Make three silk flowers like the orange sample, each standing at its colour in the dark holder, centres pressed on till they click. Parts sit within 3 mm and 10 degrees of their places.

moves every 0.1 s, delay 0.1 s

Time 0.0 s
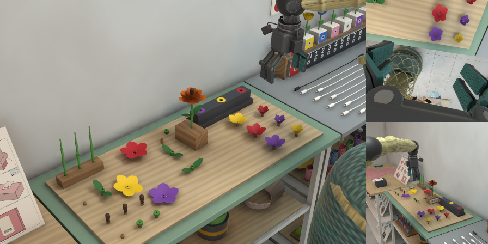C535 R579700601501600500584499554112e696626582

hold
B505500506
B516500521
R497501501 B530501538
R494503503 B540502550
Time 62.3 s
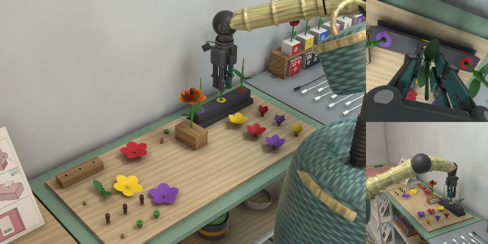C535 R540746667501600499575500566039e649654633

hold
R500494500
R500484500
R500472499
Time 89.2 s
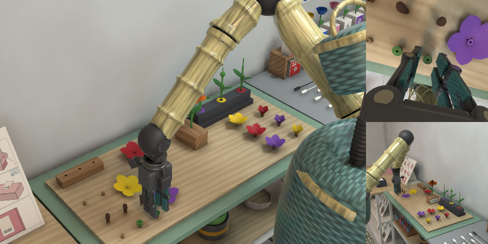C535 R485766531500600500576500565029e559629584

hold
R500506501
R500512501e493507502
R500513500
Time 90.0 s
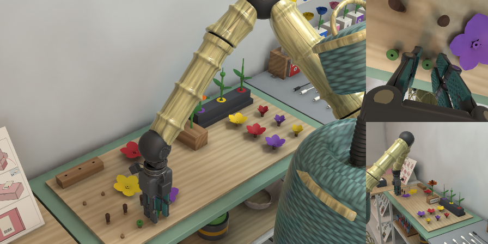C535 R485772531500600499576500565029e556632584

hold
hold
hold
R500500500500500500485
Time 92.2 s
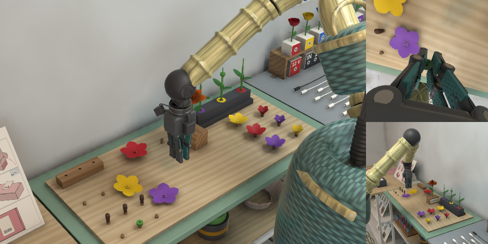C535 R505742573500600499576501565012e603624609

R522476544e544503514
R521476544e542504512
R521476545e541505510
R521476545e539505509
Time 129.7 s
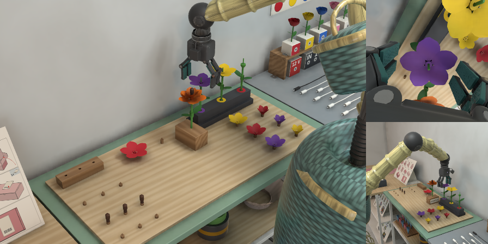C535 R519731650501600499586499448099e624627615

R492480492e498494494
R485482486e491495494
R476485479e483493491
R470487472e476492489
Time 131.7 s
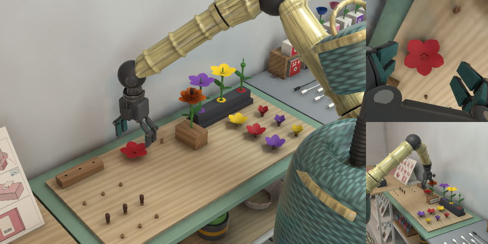C535 R465763602502600499586498448102e564638599

R500509499
R501503500
hold
hold
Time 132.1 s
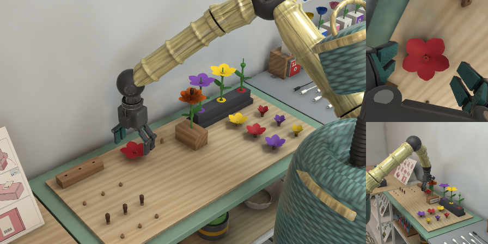C535 R465766602501600499586499448102e563639599

R500506500
R500512500
R500514500
R500511500e498507504
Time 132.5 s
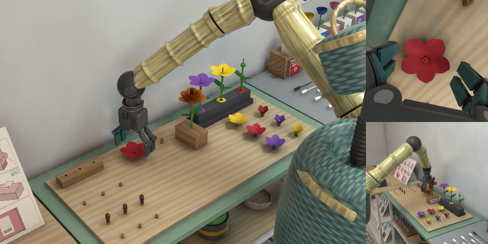C535 R465770602501600499586499448102e562641599

R500505500
hold
hold
R500500499500500500491
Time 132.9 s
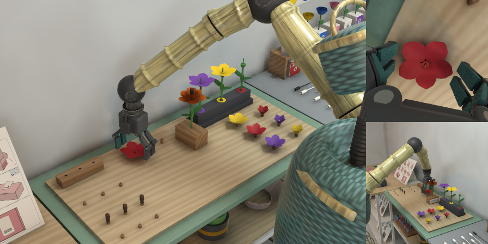C535 R465771602501600499586499448102e562642600

hold
hold
R500500500
R500500500500500500486
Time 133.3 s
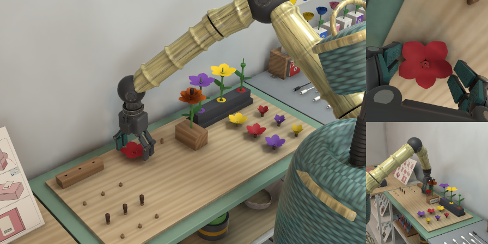C535 R465771602501600499586499448093e562642600

hold
hold
hold
R500500500500500500493
R500500500500500500504
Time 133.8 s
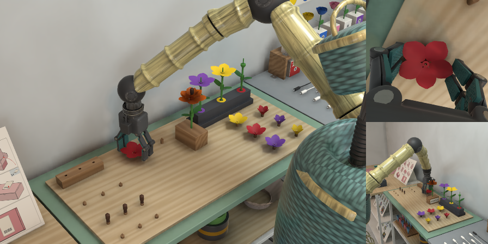C535 R465771602501600499586499448085e562642601

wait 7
R500490500
R501478501500501500500
R507468505500502500500
R513463510500503500500e524481502
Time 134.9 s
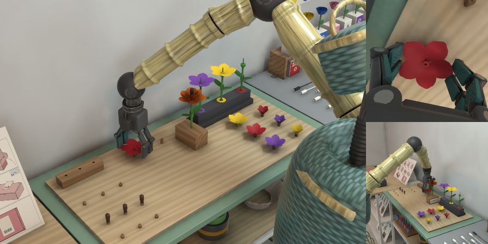C535 R467763603501600499585499447085e565637599

R519459516499505500500e530480505
R523456520499506499500e533478503
R524455520500507499500e534478501
R524455520500507499500e534479500
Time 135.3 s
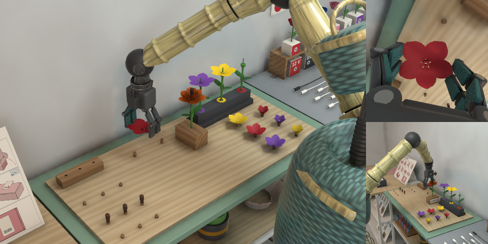C535 R474747610501600499581499441085e580628601

R525456522500507499500e534480500
R526458523500506499500e534482500
R528462525500506500500e534485501
R532466528500507500500e536487502
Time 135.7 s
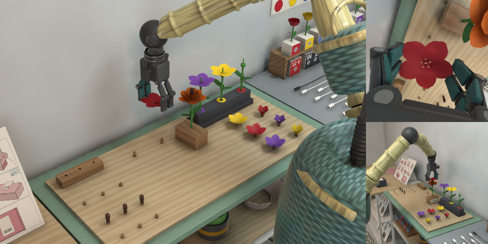C535 R485728619501600499575499433085e595620601

R536474531500507499500e536491504
R538483533500507499500e535495506
R540493535500507499500e534498508
R541498536500507499500e533500508
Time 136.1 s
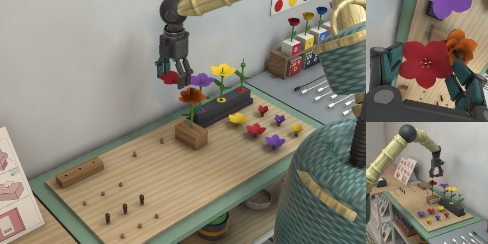C535 R501719633500600499567499426085e611617604

R541501536501506499500e532502509
R541501536501506499500e531503508
R541501536500507500500e530503507
R541502535500507500500e530504507
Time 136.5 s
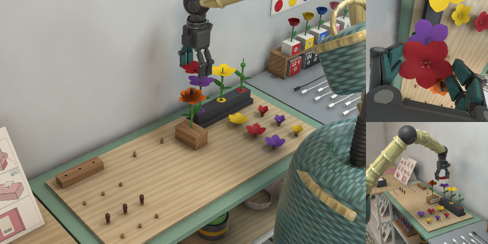C535 R520719649501600499559498419085e625619608

R541501535501507499500e529505507
R541501536501507499500e527506507
R540501536500506499500e526507506
R540501535500506500500e525507505
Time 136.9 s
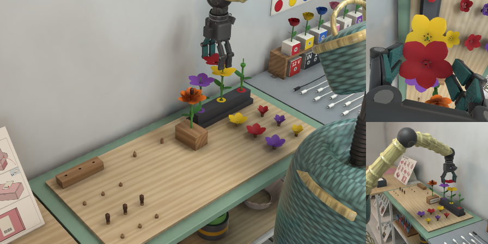C535 R540720667500600498550498413085e638622611

R540501534501506500500e524507505
R537501532501506499500e521508505
R530503526501505499500e516508505
R522507519500504499500
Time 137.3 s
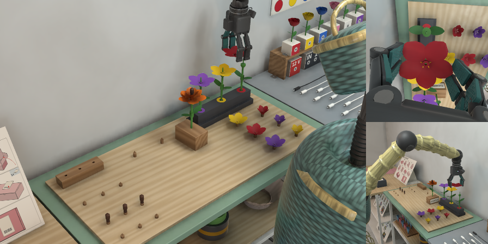C535 R555720679500600499543499410085e648625613

R513510512
R505513505501501500500
R501509501
hold
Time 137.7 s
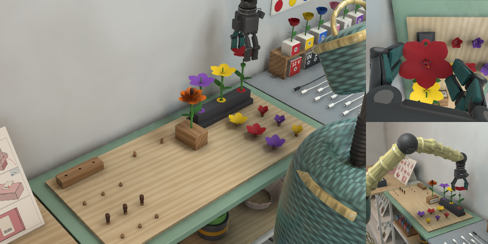C535 R560726684501600499540499408085e649627615

hold
hold
hold
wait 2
R499499498
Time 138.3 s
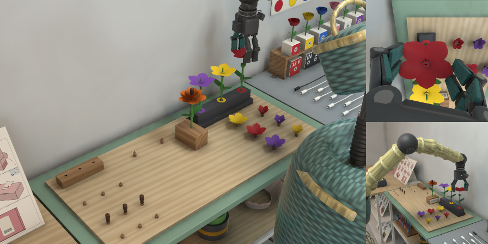C535 R560725684500600499540499408085e649627615

hold
hold
hold
R499503500
R499506501
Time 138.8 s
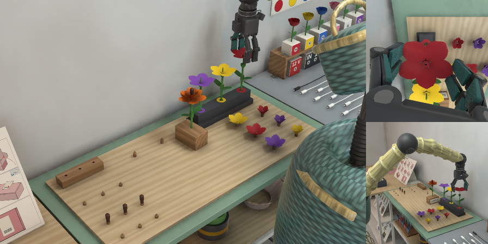C535 R559726684500600499540499408085e649627615

R499507501
R500506500
R500508499
R500510499e501505504
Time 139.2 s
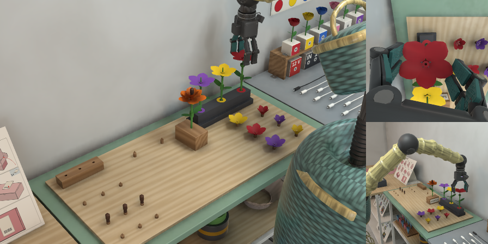C535 R559729684500600499540499408085e648628616

R500510499e501505505
R500509499e500504503
R500505499
hold
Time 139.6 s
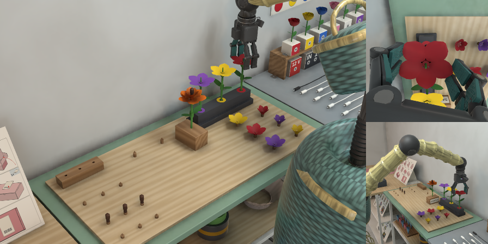C535 R559733684501600499540499408085e648629617

hold
hold
R500500500500500500514
hold
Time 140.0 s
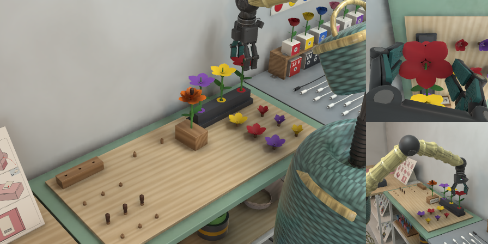C535 R559733684500600499540499408086e648629617

hold
hold
R499498499
R499489499
R500480498
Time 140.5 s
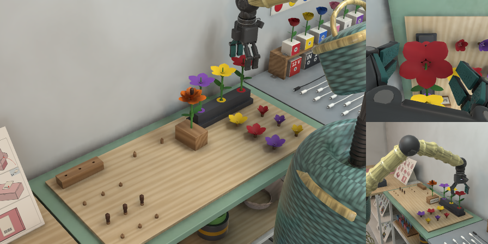C535 R559731684500600499540499408099e648629616

R502478493500496500500
R503482488500492500479e512496495
R505489482500489500500e517498496
R507496478500486499500e519499495
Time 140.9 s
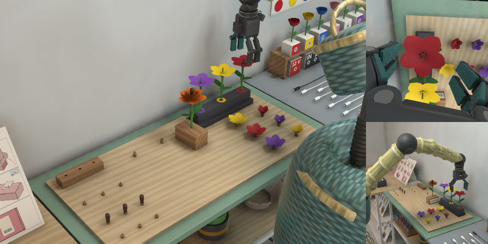C535 R560724680500600499547499412097e653626614

R508499474500483499500
R507500472499481500500
R508502471499481500500
R509505472500482500500e521504498
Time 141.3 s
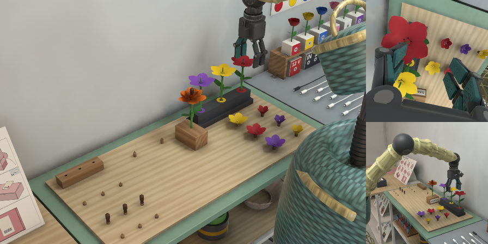C535 R564724669501600499569499427078e662626611

R508508474500482500500e521507500
R507511474499481500500e518508501
R507513475499481500500e517509501
R507514475500482499500e516510502
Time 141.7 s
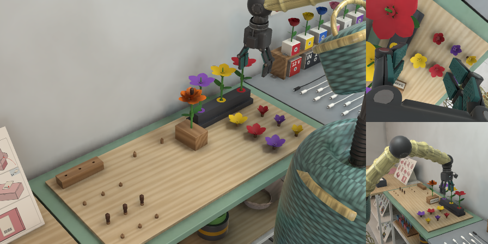C535 R567728658500600499586499449078e671629611

R507515475500482499500e515511503
R507515476499482500500
R507515476499481500500
R507515476500481500500
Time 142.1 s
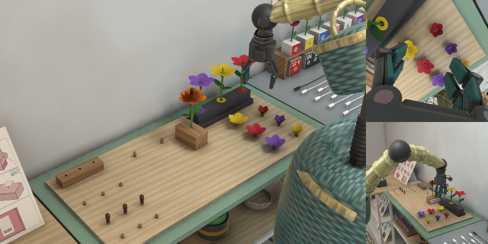C535 R571736646501600499598499479078e677634612

R507515476500482500500
R507516476499482500500e513513504
R507516476499481500500e513515505
R507516476500481500500e512513504
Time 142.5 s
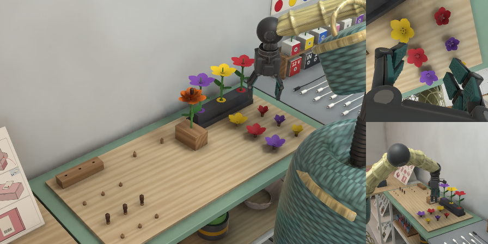C535 R574743636501600499600499507078e683639613

R507515476500482500500e510511503
R507515475500482500500e509511504
R507515475500481500500e508511504
R507515476500481500500e507512504
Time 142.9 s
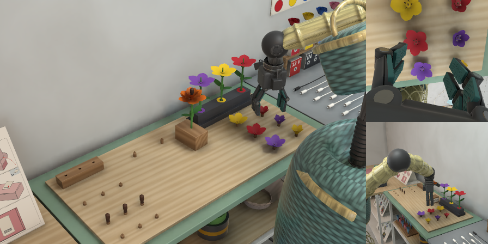C535 R577749625501600500594499535078e687644615

R507516477500482500500
R506516477499482500500
R506516479499484500500
R505516483500487500500
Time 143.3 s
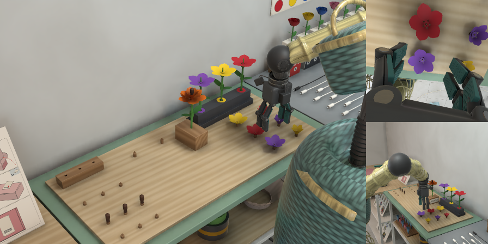C535 R580756616501600500582500557078e689648616

R503517489500492500500e498508506
R501516495e496507506
R500510499e497504504
R500503499500500500500
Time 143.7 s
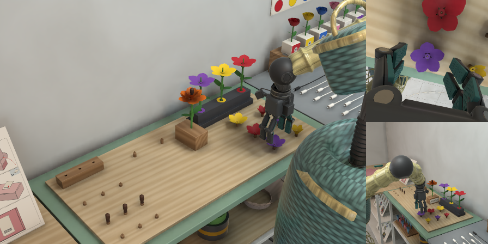C535 R581763613501600500576500565078e688650618

hold
hold
R500506499
R500512499
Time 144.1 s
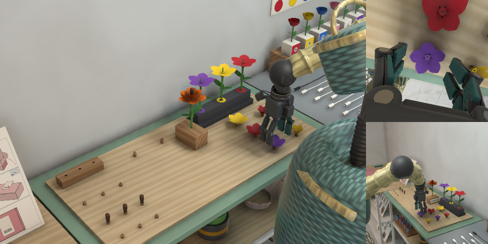C535 R581763612501600500576500565078e687650619

R500513499
R500510499
R500505500
hold
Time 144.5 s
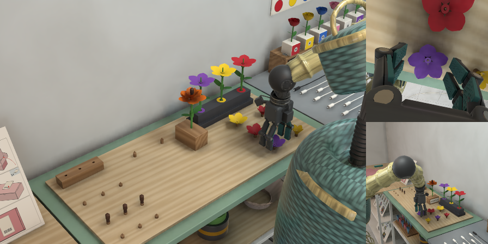C535 R581768612501600500576500565078e685651620

hold
R499500499500500500492
hold
hold
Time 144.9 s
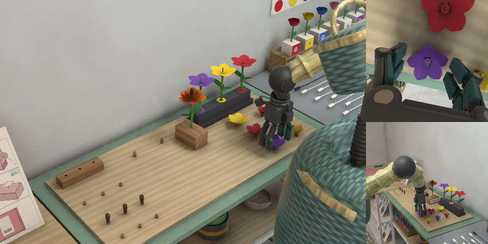C535 R581768612501600500576500565074e685651620

hold
R500500500500500500486
hold
hold
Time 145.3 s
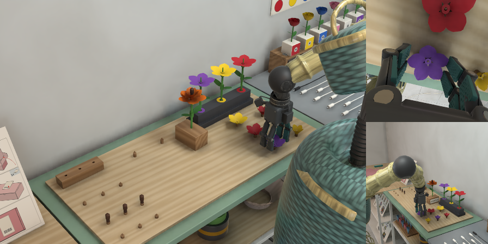C535 R581768612501600500576500565063e685651620

hold
R500500499500500500493
R500500499500500500504
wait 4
R499489500e506500497
R498478501e508496493
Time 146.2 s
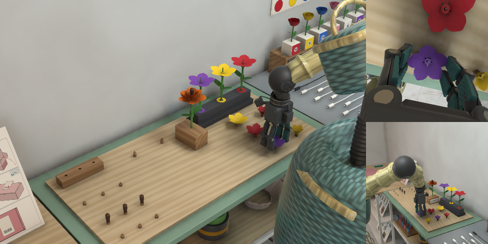C535 R581765612500600500576500565062e686651620

R491472504500503500500e501490493
R483471509500505500500e490485495
R473469516500508499500e479480498
R467467520500510500500e472479499
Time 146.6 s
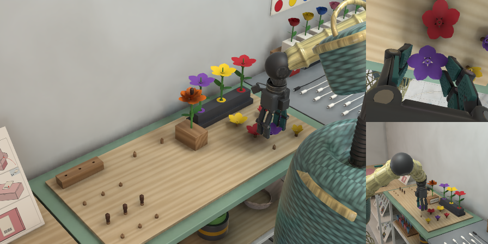C535 R573752617501600500582499557062e682644617

R464467521500511500500e469477498
R463467522500511500500e467479498
R461467523500511500500e467480498
R461468523500511501500e466482498
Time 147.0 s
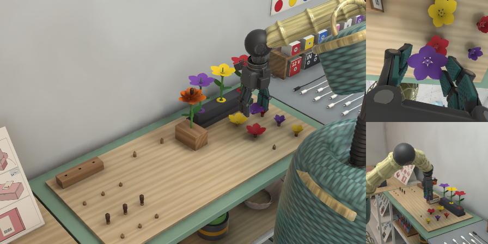C535 R556738628502600499591499542062e668635617

R461469524501512501500e465484497
R460470524501512500500e463486497
R458473524501511500500e461488498
R458476525500511500500e459489499
